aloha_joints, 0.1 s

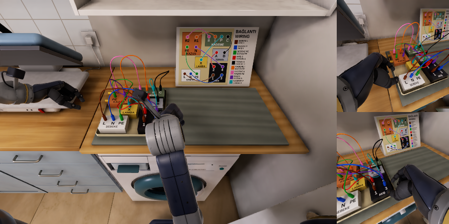R joints -78 34 36 114 -50 -92 68, 452 35 1036, 40 45 -80, 75 -66 -1, 11, tips 15 28 124, 15 66 125, 7 43 74, -10 40 66, -21 40 59. L joints 72 60 -52 87 86 -82 13, 509 332 1055, 0 -62 -79, -100 0 0, 11, tips 15 -29 125, 15 -65 125, 6 -44 73, -10 -40 65, -21 -39 60. Torso joints 591. Base. Head 0 48. Camera 111 2 1450, 67 0 -75, 0 -100 0
[1.263, 1.039, -0.905, 1.522, 1.505, -1.424, 0.234, 0.11, 0.015, -0.029, 0.125, 0.015, -0.065, 0.125, 0.006, -0.044, 0.073, -0.010, -0.040, 0.065, -0.021, -0.039, 0.060, -1.356, 0.602, 0.631, 1.998, -0.868, -1.599, 1.185, 0.12, 0.015, 0.028, 0.124, 0.015, 0.066, 0.125, 0.007, 0.043, 0.074, -0.010, 0.040, 0.066, -0.021, 0.040, 0.059, 0.591, 0.000, 0.000, 0.000, 0.000, 0.839]

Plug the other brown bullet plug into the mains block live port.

[1.264, 1.038, -0.904, 1.524, 1.503, -1.424, 0.236, 0.11, 0.015, -0.029, 0.125, 0.015, -0.066, 0.125, 0.006, -0.044, 0.074, -0.010, -0.040, 0.066, -0.021, -0.039, 0.059, -1.310, 0.576, 0.661, 2.116, -0.689, -1.618, 0.987, 0.11, 0.015, 0.028, 0.124, 0.015, 0.066, 0.125, 0.007, 0.043, 0.074, -0.010, 0.040, 0.066, -0.021, 0.039, 0.059, 0.591, 0.000, 0.000, 0.000, 0.000, 0.839]
